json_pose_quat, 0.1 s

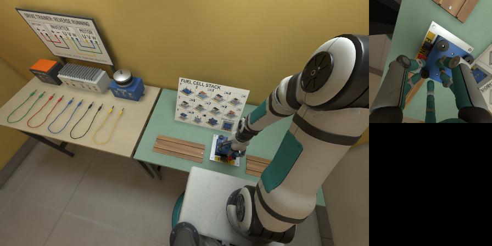R 366 21 126, 0 0 -100, 91 -42 0, 45, tips 0 -31 147, 29 -10 146, 18 24 147, -18 25 147, -29 -9 147. Base. Camera 7 204 909, 50 13 -86, 25 -97 0
{"arm": {"position": [0.366, 0.021, 0.126], "rotation": [0.000, -0.842, -0.540, 0.000], "gripper": 0.045, "thumb": [0.000, -0.031, 0.147], "index": [0.029, -0.010, 0.146], "middle": [0.018, 0.024, 0.147], "ring": [-0.018, 0.025, 0.147], "little": [-0.029, -0.009, 0.147]}, "base": [0.000, 0.000, 0.000]}

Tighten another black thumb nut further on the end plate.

{"arm": {"position": [0.365, 0.033, 0.126], "rotation": [0.000, -0.699, -0.715, 0.001], "thumb": [0.000, -0.031, 0.146], "index": [0.029, -0.010, 0.147], "middle": [0.018, 0.024, 0.146]}}
